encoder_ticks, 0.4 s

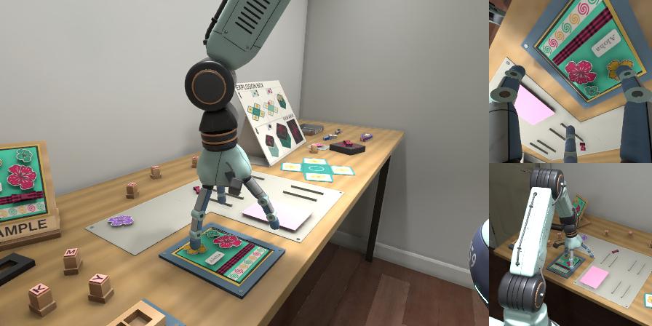R joints -10 40 101 -15 38 13, 470 55 36, -6 -15 -99, 98 16 -8, 142, tips 0 -83 147, 72 41 146, -71 41 147. Torso joints 286. Base. Camera 247 502 308, 38 -87 -31, -91 -41 2
1931,2505,3193,1879,2479,2194,142,0,-83,147,72,41,146,-71,41,147,286,0,0,2048

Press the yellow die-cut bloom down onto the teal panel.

1926,2489,3198,1871,2496,2204,142,0,-82,147,71,41,146,-71,41,146,285,0,0,2048
